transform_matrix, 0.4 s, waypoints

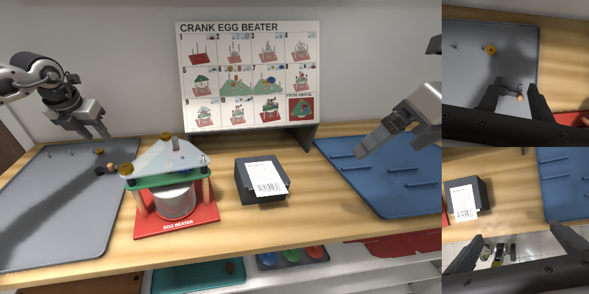R 376 -300 227, 34 6 -94, 18 -98 0, 110. L 582 344 121, 32 -1 -95, -4 -100 0, 43. Base. Camera 127 -2 420, 80 -2 -60, -2 -100 0
right matrix: 0.925 0.177 0.337 0.376 0.165 -0.984 0.064 -0.300 0.343 -0.004 -0.939 0.227; gripper: 0.110
left matrix: 0.948 -0.038 0.317 0.582 -0.035 -0.999 -0.015 0.344 0.317 0.003 -0.948 0.121; gripper: 0.043
base: 0.000 0.000 0.000

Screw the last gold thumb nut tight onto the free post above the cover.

right matrix: 0.925 0.179 0.334 0.376 0.168 -0.984 0.063 -0.300 0.340 -0.003 -0.940 0.227
left matrix: 0.799 0.502 0.331 0.621 0.462 -0.865 0.198 0.381 0.385 -0.006 -0.923 0.101
